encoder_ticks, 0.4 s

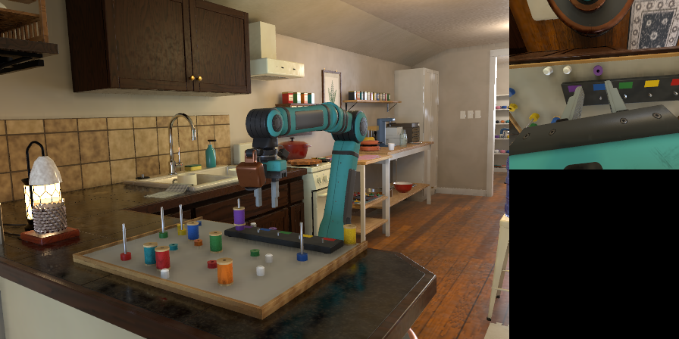R joints -22 -22 114 1 88 -9, 386 161 100, 0 0 -100, -53 85 0, 39. Camera 1010 1173 337, -50 -86 -12, -86 51 -4
1793,1799,3346,2061,3049,1940,39

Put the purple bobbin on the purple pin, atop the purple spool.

1773,1785,3408,2060,3000,1949,39
